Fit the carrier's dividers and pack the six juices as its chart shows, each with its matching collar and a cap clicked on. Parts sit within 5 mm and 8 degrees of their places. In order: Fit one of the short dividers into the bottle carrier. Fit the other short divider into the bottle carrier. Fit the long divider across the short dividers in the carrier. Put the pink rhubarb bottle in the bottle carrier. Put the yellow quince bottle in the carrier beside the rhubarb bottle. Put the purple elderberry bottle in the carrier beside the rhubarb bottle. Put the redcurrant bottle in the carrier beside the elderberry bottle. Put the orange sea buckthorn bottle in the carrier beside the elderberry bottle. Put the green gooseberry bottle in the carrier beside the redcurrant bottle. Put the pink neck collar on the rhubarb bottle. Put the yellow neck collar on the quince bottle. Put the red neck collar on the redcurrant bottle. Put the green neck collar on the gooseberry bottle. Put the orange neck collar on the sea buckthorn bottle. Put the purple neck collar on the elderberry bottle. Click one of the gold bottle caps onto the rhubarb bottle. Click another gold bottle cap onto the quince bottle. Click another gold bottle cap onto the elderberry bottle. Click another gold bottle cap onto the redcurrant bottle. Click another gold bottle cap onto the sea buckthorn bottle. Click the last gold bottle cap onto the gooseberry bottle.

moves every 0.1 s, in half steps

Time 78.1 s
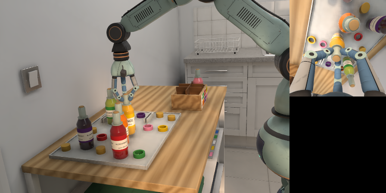C516 R476576519499600501408499539020t500480646i513507646m485509646e554482497

R517424524500502500500t500524487i473484479m527483480
R534426548500504500500t500527485i470482476m530481477
R549440571500506500500t500529482i467481472m533479473
R558458585500506500500t500530481i466480470m534478471
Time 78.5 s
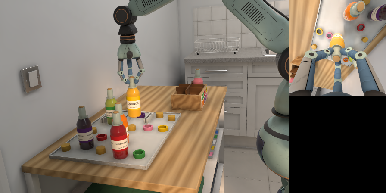C516 R484562531499600501410498543019t500480646i513507645m485509646e561476499

R561472588500506500500
R561482588501506498500
R562486591501506498500
R562488591501506498500
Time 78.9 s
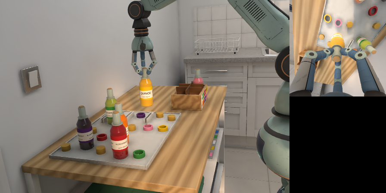C516 R497559551499600501412499547019t500480645i513507645m485509646e569473506

R564486592500506500500
R563488589500506500500
R562488591501508498500
R562488591501508498500
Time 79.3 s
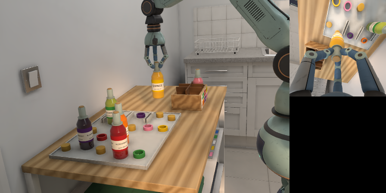C516 R511557571500600501414499551019t500480645i513507645m485509646e574472513

R562488591501508498500
R562488591502506501500
R562488591502506501500
R563486589501506498500
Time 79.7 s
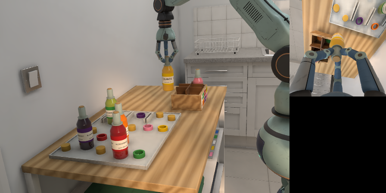C516 R525554591499600501417499555019t500480645i513507645m485509646e578475522

R562488591501508498500
R562488591
R561488588500506500500
R563490589500506500500
